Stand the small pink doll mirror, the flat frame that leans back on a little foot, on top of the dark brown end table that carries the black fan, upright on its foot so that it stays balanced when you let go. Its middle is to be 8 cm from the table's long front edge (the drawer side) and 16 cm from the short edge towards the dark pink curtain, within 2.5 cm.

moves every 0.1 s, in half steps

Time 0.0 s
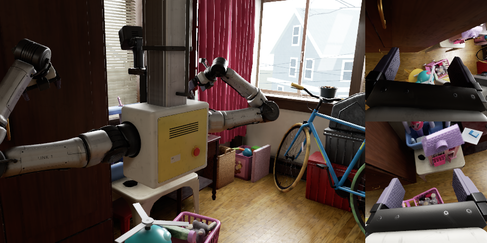C513 R516544639442562552570506571094e603569621 L381530506475565572578470554094e373567429

hold
B500498502
B500494507
B500487515
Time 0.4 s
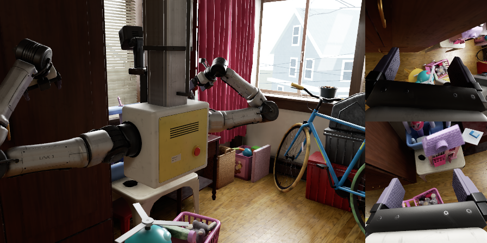C513 R515544641441562551569506572094e603569623 L382530505474565572577470555094e375567429

B500480524
B499473532
B498467539
B497460545
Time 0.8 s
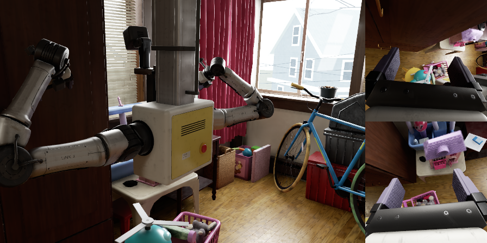C513 R513544651436562545562506579094e602569640 L394530504467565569572470563094e391567427

B496454551
B493448557
B490443563
B487438568
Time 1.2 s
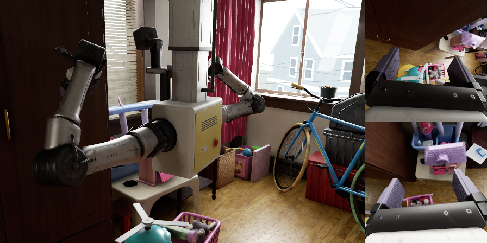C513 R509544669430562534548506588094e599569671 L417530504456565563560469574094e424567428

B483435571
B478432574
B474431576
B470431578
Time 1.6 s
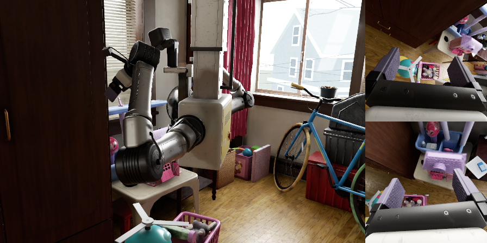C513 R506544688424562518528506596094e593569709 L450530507444564552543469585094e473567434

B465432579
B462435578
B459438577
B457442575
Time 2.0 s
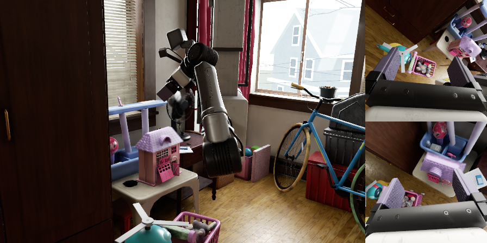C513 R504544703422562501506506600094e583569743 L490530514434564538523469592094e527567449

B456447572
B456453568
B457458564
B460464560
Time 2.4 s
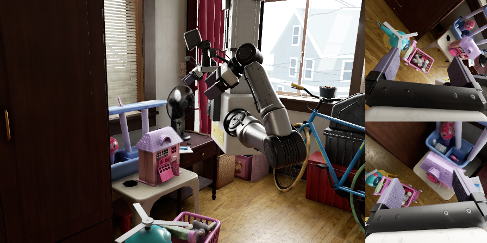C513 R503544711423562486487506599094e573569767 L526530523428564525505469595094e576567467

B463470554
B466476548
B470480541
B476484533
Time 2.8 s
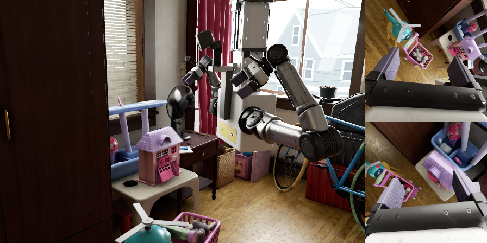C513 R503544714426562476474506596094e564569779 L551530530425565515493469595094e610567483

B481488525
B487493518
B493496511
hold
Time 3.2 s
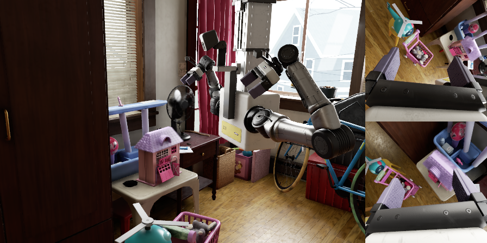C513 R503544715427562473469506595094e560569783 L559530533424565511488470595094e623567490

hold
hold
hold
hold
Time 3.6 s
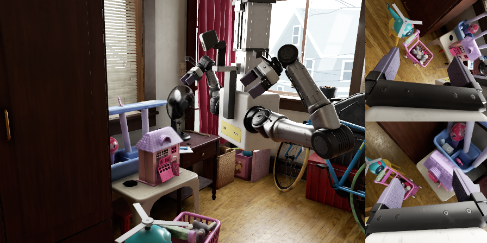C513 R503544714427562473469506595094e560569783 L559530533424565511488470595094e623567490

hold
R486502505500500498500
R469506513502502496500
R445508522502504492500
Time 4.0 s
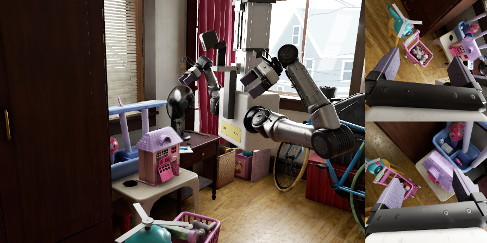C513 R499544716428564474470505595094e560569783 L559530533424565511488470595094e623567490

R425510529502506490500
R407514534502506488500
R398516538504506488500
R394516542504508488500
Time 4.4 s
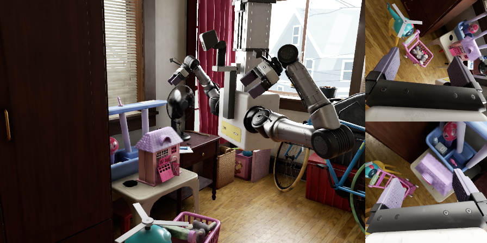C513 R480547724433571478474506596094e553566783 L559530533424565511488469595094e623567490

R394516542504508488500
R394516542504508488500
R394516542505508486473
R394516542505508486500
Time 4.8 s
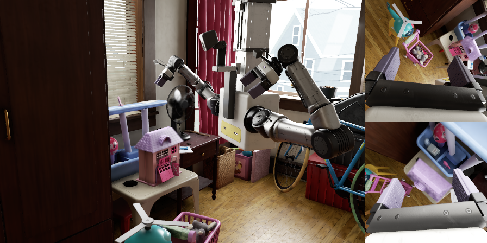C513 R459551732439578483480506598093e539564782 L559530533424565511488469595094e623567490

R392516540504508488500
R392516540504508488500
R394516540506506488500
R394516542507506486500
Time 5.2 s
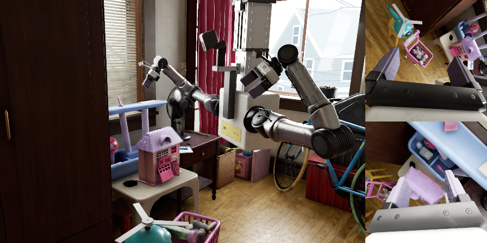C513 R437554741446583488485504599067e519568777 L559530533424565511488469595094e623567490

R394518540505508486500e398526448
R394520540504508488500e406516444
R394522540504508488500e410506440 Le498502498
R396524538504508488500
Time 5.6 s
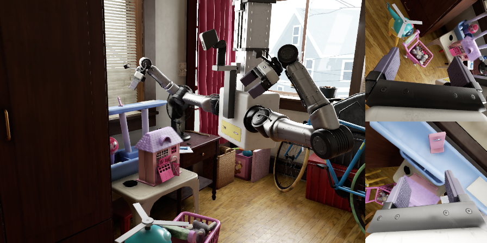C513 R416559749454588493490503599067e499572766 L559530533424564511488469594094e622567490

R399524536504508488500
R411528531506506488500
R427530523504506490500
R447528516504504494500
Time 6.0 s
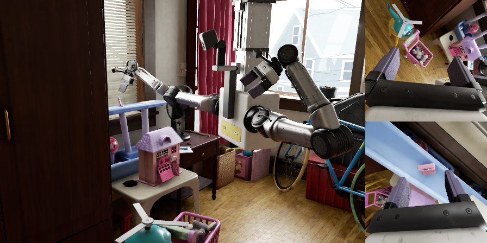C513 R399565755461592497494501600067e485569753 L559530533424565511488470595094e622567490

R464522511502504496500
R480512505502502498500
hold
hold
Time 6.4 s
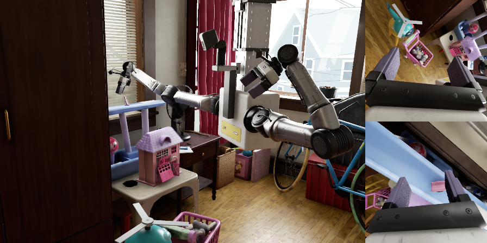C513 R395567756463593498495500600067e481568748 L559530533424565511488469595094e622567490

hold
hold
R512500506500500500510
R525502515
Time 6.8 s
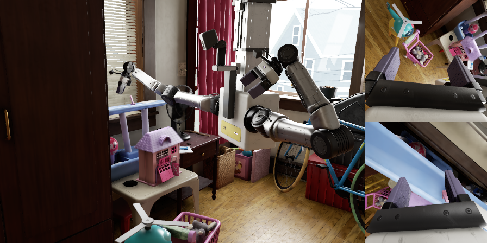C513 R397567757462593498495500600067e482568749 L559530533424565511488470595094e623567490

R541502526
R551502528500502500500
R549504528
R541508524
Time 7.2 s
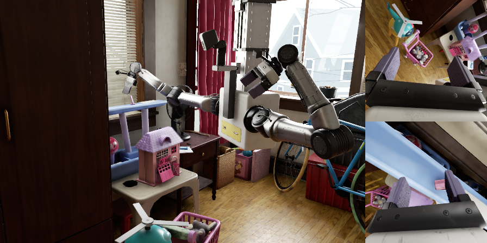C513 R406568762462593499496500600067e490571758 L559530533424565511488469594094e622567490

R525518517
R514526513
R498538506
R486548503
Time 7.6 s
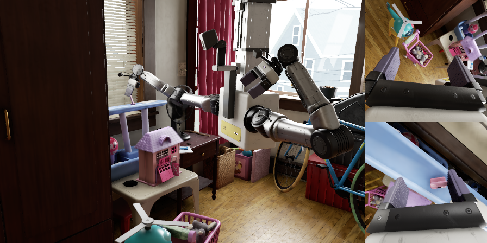C513 R408571765461592499496499600076e495573762 L559530534424564511488469594094e622567490

R480558499
R484574493
R494580492
R500572494492502496460
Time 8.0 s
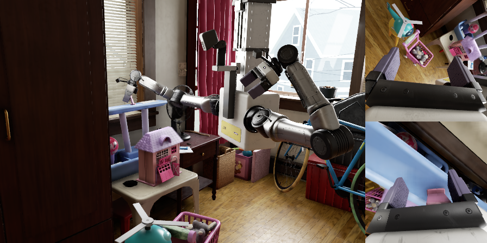C513 R406583764463593500496498600077e495576762 L559530533425565511488470595094e622567490

R494514502494502502460
R490496504496500502460
R498500498498500500460
R504504496498500500467
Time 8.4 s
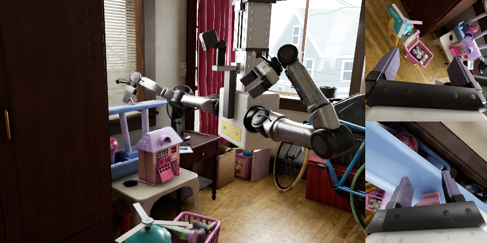C513 R405583764462593499496500600052e495577763 L559530533425565511488470595094e623567490

R500500500500500500500
R498496502
hold
hold
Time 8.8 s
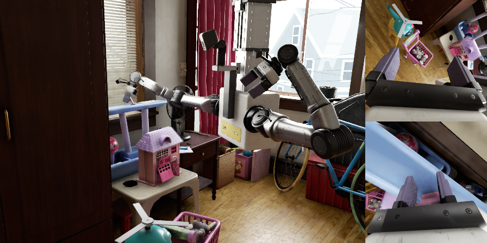C513 R404583764462593499496500600040e495577763 L559530533424565511488470595094e623567490

R500490500
R500476500500500500504
R504460498
R508450496
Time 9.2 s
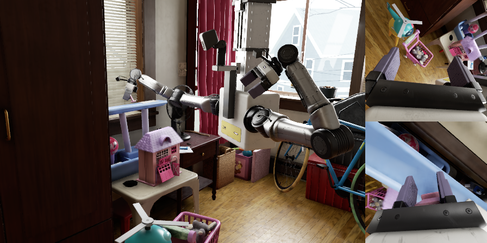C513 R405577764462593499496500600040e494575761 L559530533424565511488470595094e623567490

R516448495
R520452491
R522464491
R518474493
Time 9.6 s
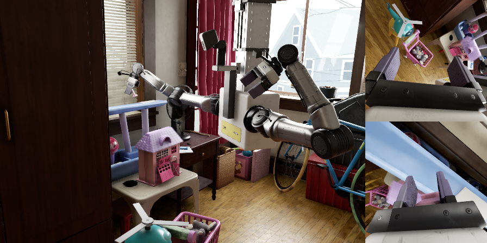C513 R409568762462593499496500600040e493572761 L559530533424565511488469595094e622567490

R510488496
hold
R500500500
hold
R504500500
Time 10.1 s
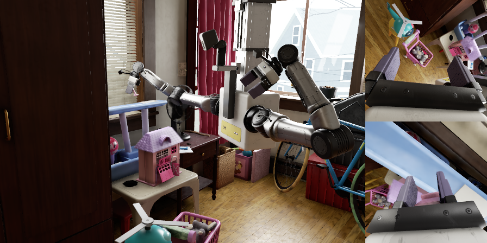C513 R410567762462593499496500600040e493572761 L559530533424565511488469595094e622567490

R520500497500506500500
R540500494500512500500
R566500489502518502500
R589500487502526502500
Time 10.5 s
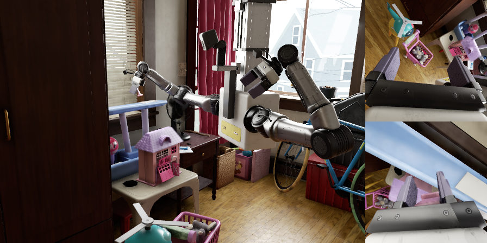C513 R419567760461592504506498600040e500573767 L559530533424565511488469595094e622567490

R607504488502530502500
R614506494502532502500
R618512505502532502500e624464551
R617520517502534502500
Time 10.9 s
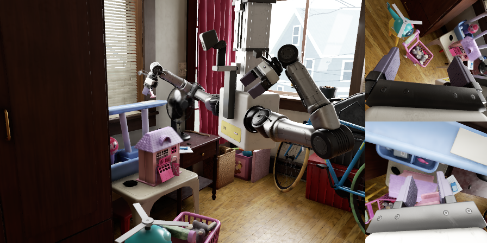C513 R443569760461591515529497596040e524567778 L559530533424565511488470595094e623567490

R613528528502534502500
R609532540502534500500
R604536550502534500500e626470509
R600540556502534502500e620482501
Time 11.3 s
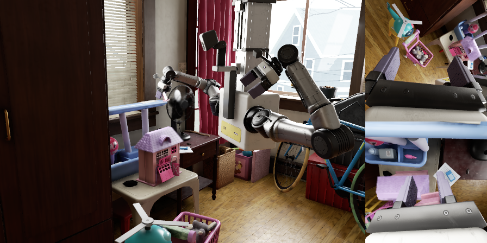C513 R465576768465590526551495586040e551559783 L559530533424565511488469594094e623567490

R594542562502534502500e614488494
R589546568502534502500e609492488
R583546573504532502500e599502486
R581548575504532502500
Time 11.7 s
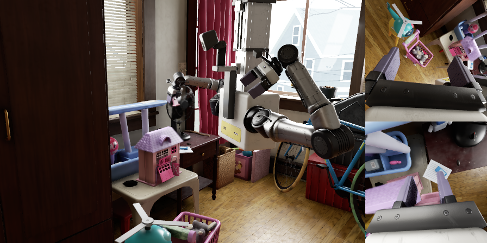C513 R483585782470589535570495571040e573558780 L559530533424565511488469594094e623567490

R577548577504534502500
R575550581504534502500
R571550583504534502500
R569552583504534502500e555516482
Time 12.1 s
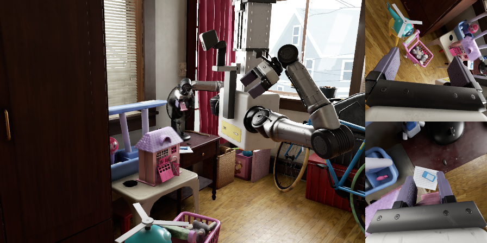C513 R498596799479587544585495552040e588559776 L559530533424565511488469595094e623567490

R569552583504534502500e547520484
R569552585504534502500e539518485
R567550585504534504500e533518487
R567552583504532502500e528520489
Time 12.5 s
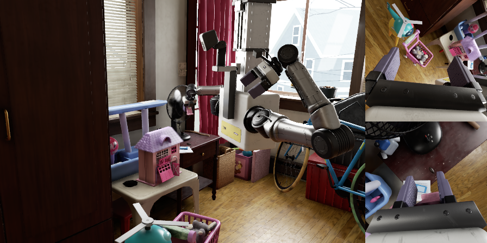C513 R512607816488586550595496530040e596563773 L559530533424565511488469594094e623567490

R569552583504532502500e518522493
R567552583504534502500e514522495
R567552583504534502500e508528498
R567552583504534502500
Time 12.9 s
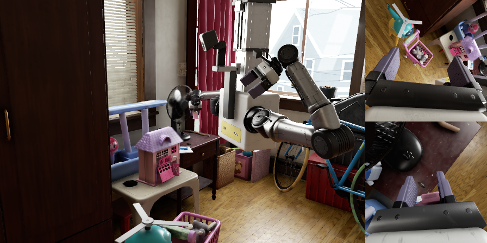C513 R527617833499585553600497507040e600568772 L559530533424565512488469594094e623567491

R565554583504534502500
R561558582504532502500
R557560582504530504500
R555564580504526502500e473544513
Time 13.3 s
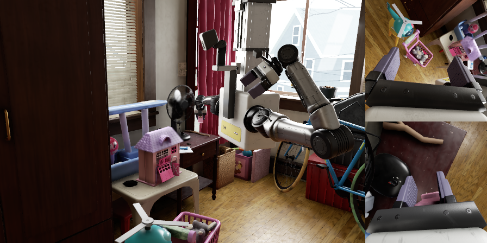C513 R540630850509583554599499484040e598574773 L559530533424565511488469594094e622567490

R549570580502520502500e469550513
R541574578502514502500
R529578575502508502500
R515580567502504500500
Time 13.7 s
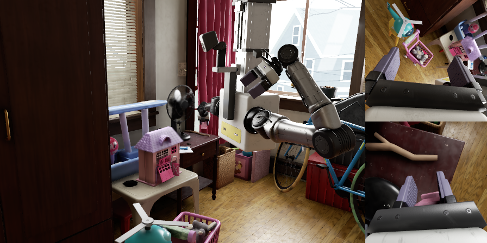C513 R548646865514583554597500475040e590585776 L559530533425565511488470594094e624567491

R500578552
R489568538
R487550526
R487534518
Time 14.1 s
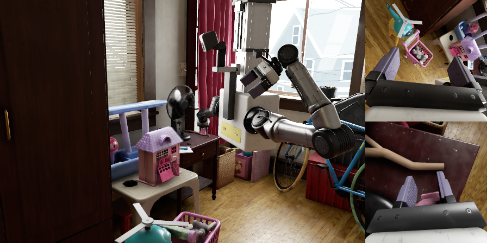C513 R547659873514583554597500475040e577594779 L559530533424565511488470595094e624567491

R492516510
R494506504
hold
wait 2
R500504498
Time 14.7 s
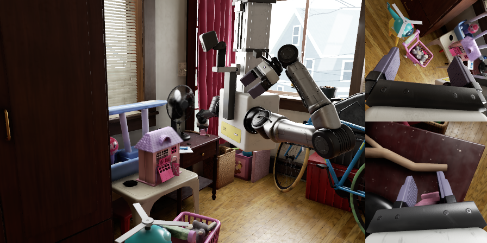C513 R546660873514583554597500475040e574596779 L559530533424565511488470595094e624567491

R500510498
R500512498
R500512498
R500512498
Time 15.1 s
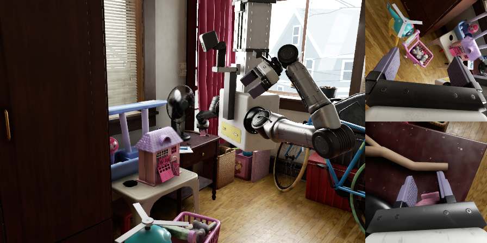C513 R546662873514583554597500475040e574597779 L559530533424565511488470595094e624567491

R500512498
R500512498
R500512498
R500512498
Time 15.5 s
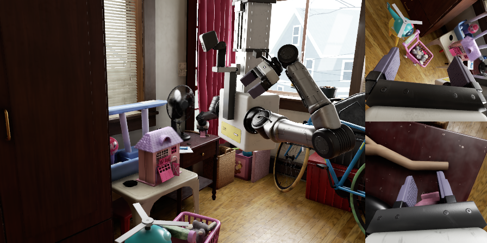C513 R546665873514583554597500475040e574598779 L559530533424565511488469595094e624567491

R500512498
R500512498
R500510498
R500510498
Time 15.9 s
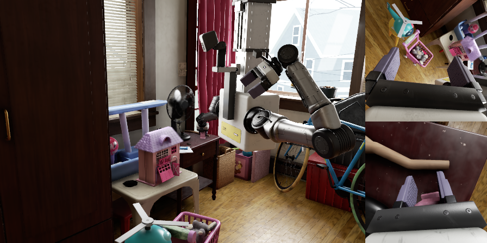C513 R546667872514583554597500475040e573600778 L559530533424565511488470595094e624567491

R500512498
R500500498500500500500
hold
hold
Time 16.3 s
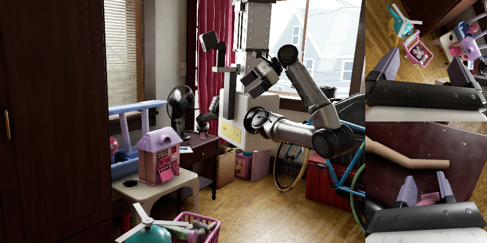C513 R546667872514583554597500475040e573600778 L559530533424565511488470595094e624567491

R500500502
hold
hold
R500500500500500500531
hold
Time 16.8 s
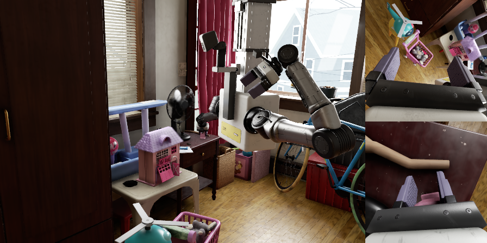C513 R546667872514583554597500475040e573600778 L559530533424565511488469595094e624567491

hold
hold
hold
hold
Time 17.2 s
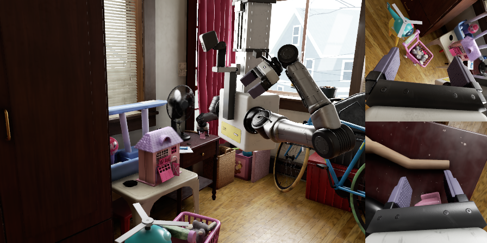C513 R546667872514583554597500475067e573600778 L559530533424565511488470595094e624567491

hold
R498494496
R496484488
R495466478
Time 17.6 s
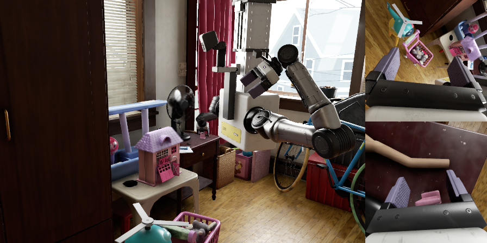C513 R546666871514583554597500475071e575598778 L559530533424565511488470595094e624567491

R493450468
R490438456
R488432447
R486434445e550456490
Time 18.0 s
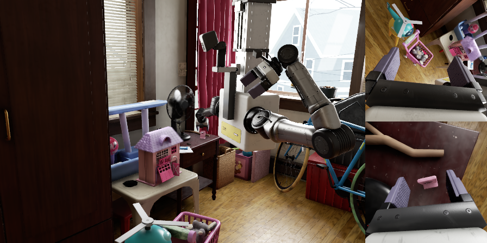C513 R544654863514583554597500475071e586588777 L559530533424565511488469595094e624567491

R488444451e540464490
R490458460e526476493
R491468470
R493482480
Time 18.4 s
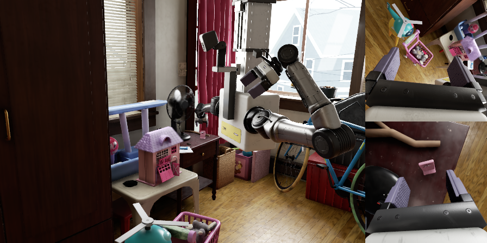C513 R542644854514583554597500475071e592582775 L559530533424565511488470595094e624567491

hold
hold
hold
hold
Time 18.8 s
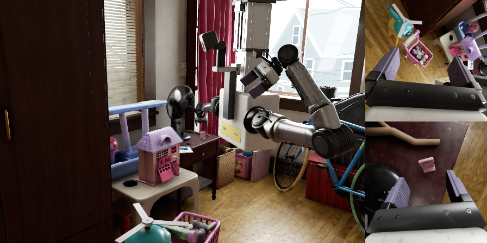C513 R541644853514583554597500475071e593582775 L559530533424565511488470595094e624567491

hold
hold
hold
hold
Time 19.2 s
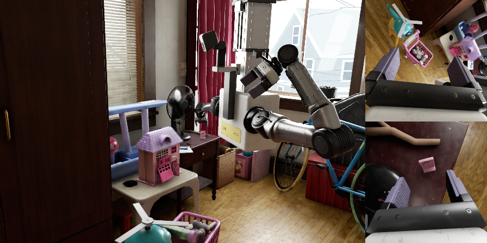C513 R541644853514583554597500475071e593582775 L559530533424565511488469595094e624567491

hold
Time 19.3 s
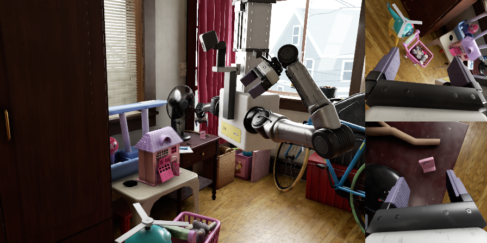C513 R541644853514583554597500475071e593582775 L559530533424565511488469595094e624567491

hold
hold
hold
hold
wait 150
done
